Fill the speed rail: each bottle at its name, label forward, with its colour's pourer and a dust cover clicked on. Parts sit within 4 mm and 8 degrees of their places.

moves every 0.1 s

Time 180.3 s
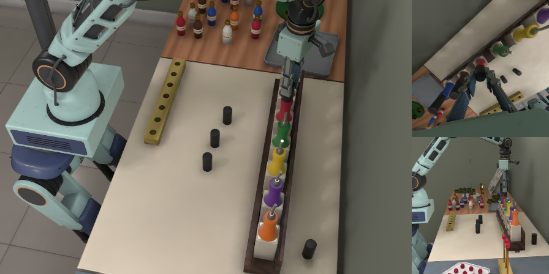C551 R551718472500600500444500417025e469626455

hold
R500509500
R500504500
R500500500
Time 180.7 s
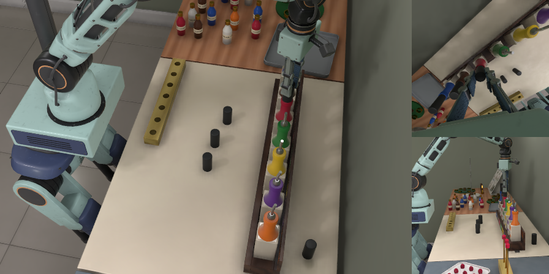C551 R551718472500600500444500417025e468626455

R499497500
hold
R500497500
hold
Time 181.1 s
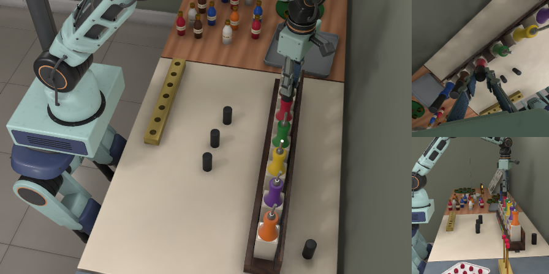C551 R551718472500600500444500417025e468626456

hold
R499501500
R499503500500500500522
R500501500
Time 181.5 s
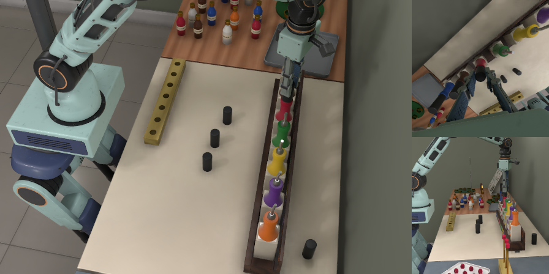C551 R551719472500600500444500417031e468626456

R500499500
hold
hold
hold
R500495500
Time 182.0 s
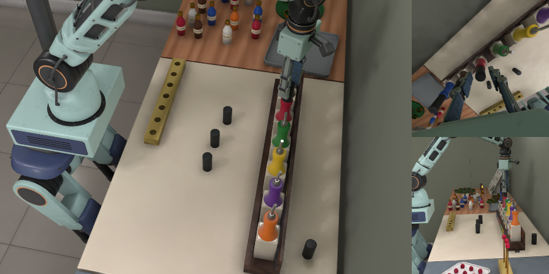C551 R551718472500600500444500417047e468626456

R500488500
R499479501
R497473502e492495499
R490477506
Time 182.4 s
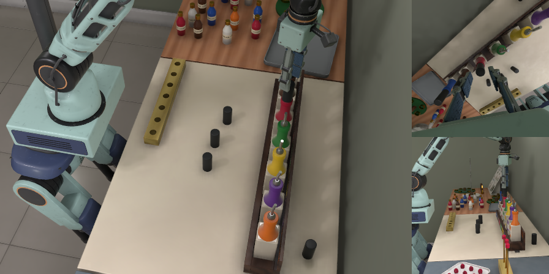C551 R551710473500600500444500417047e466624456

R483487510
R477502514
R475515516
R473527516
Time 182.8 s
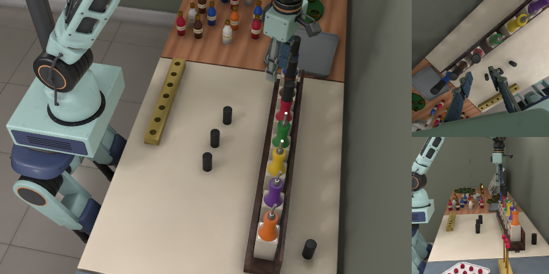C551 R542710478500600500444500417047e459619458

R471535517
R472538517
R472540517
R474540517
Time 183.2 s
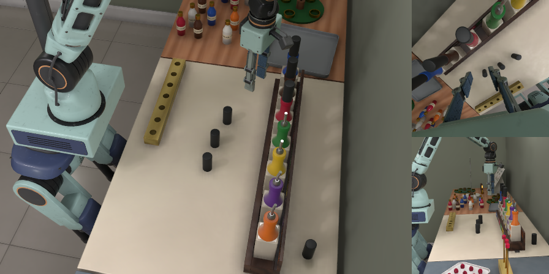C551 R530726486500600500444500417047e455617461

R474541516
R475542515
R477542514
R481538511e514507502
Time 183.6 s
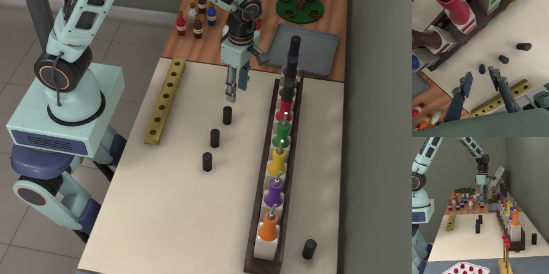C551 R519744492500600500444500417047e458618463

R485534509e515509501
R492525505
R497516502
R499507501
